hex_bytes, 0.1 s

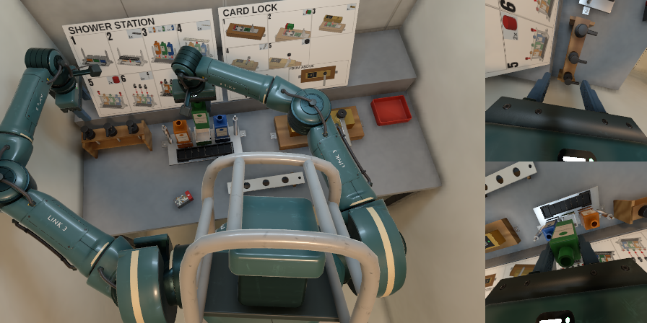R -127 851 480, 0 100 -1, -100 0 -8, 44. L -448 835 474, 1 100 1, 15 1 -99, 58. Base. Camera 1089, 0 94 35, 100 0 0

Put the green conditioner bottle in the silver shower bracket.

7FD8188CF8017FD7E0BAF800800800800800800791800800800
